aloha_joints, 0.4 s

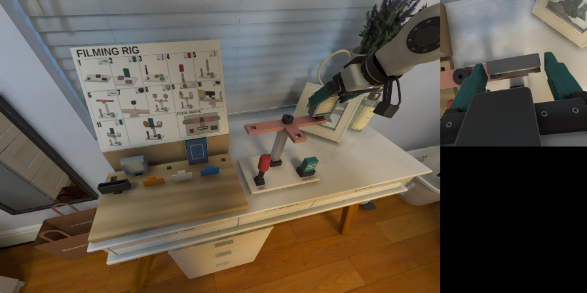R joints 56 99 -88 83 -89 58 -168, 970 -71 1021, 56 17 -81, 29 -96 0, 84. Torso joints 329. Base. Head 4 44. Camera 524 200 1253, 71 5 -70, 7 -100 0
[0.982, 1.721, -1.529, 1.451, -1.551, 1.014, -2.931, 0.89, 0.329, 0.000, 0.000, 0.000, 0.067, 0.772]

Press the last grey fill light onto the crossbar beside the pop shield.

[1.022, 1.770, -1.482, 1.484, -1.503, 1.058, -2.933, 0.89, 0.329, 0.000, 0.000, 0.000, 0.068, 0.772]
